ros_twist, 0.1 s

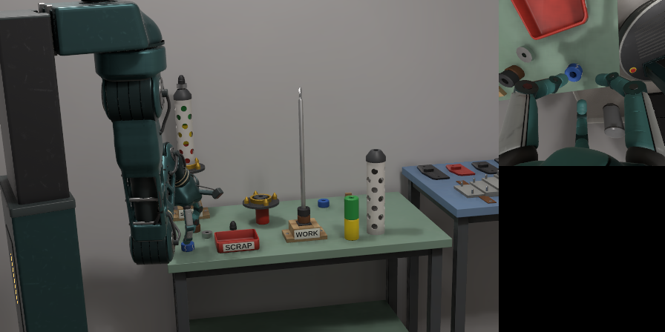R 265 367 56, 0 16 -99, -87 -49 -8, 51, tips 0 -34 153, 29 17 152, -29 17 152. Base. Camera -251 -1392 721, 36 90 -26, 92 -38 -4

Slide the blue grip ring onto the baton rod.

twist: {linear: {x: -0.158, y: -0.038, z: 0.012}, angular: {x: 0.55, y: 0.10, z: 0.22}}
gripper: {position: 0.051}
thumb: {thumb_x: 0.000, thumb_y: 0.000, thumb_z: 0.000}
index: {index_x: 0.000, index_y: 0.000, index_z: 0.000}
middle: {middle_x: 0.000, middle_y: 0.000, middle_z: 0.000}
cmd_vel: {linear: {x: 0.000, y: 0.000}, angular: {z: 0.00}}
